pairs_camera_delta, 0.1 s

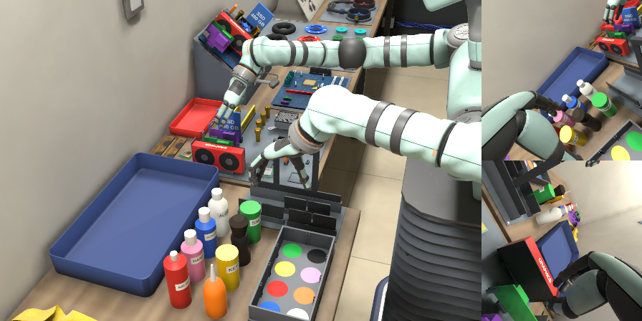R -46 -107 1376, -39 73 57, -36 45 -82, 16, tips 13 25 105, 18 54 106, 3 54 105. L 78 41 978, 9 82 57, 94 12 -33, 81, tips 13 10 103, 18 -89 104, 3 -90 105. Base. Camera 841, -4 -81 -58

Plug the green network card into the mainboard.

R: position x=-4 y=+15 z=+8 rotation rx=+0.4 ry=-1.2 rz=-0.2 grip=-1 thumb thumb_x=+0 thumb_y=+0 thumb_z=+0 index index_x=+0 index_y=+0 index_z=+0 middle middle_x=+0 middle_y=+0 middle_z=+0 | L: position x=+0 y=+0 z=+0 | base forward=+0 left=+0 turn_left=+0.0
